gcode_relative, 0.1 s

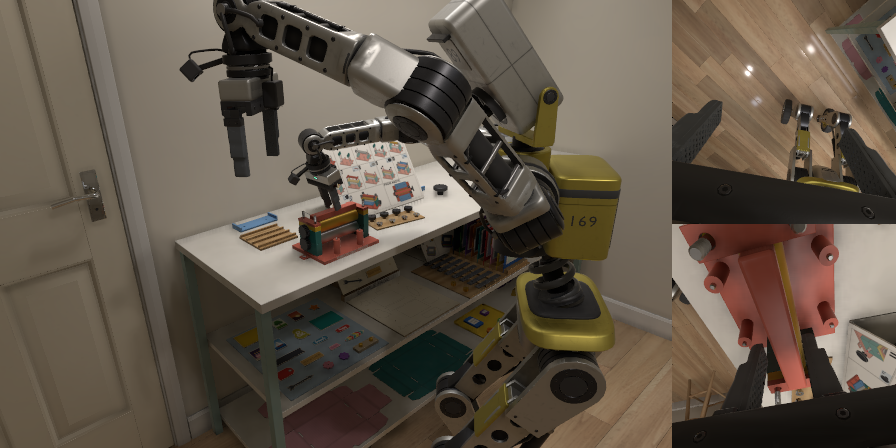R 517 -304 137, -18 -25 -95, 81 -59 0, 33. L 458 317 441, 0 0 -100, 0 -100 0, 110. Base. Camera 157 985 622, 24 -89 -38, -97 -25 -5

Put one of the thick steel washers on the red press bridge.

T1 G91 G1 X-11.1 Y-13.6 Z10.4 A0.7 B-0.4 C-4.7 S33.4
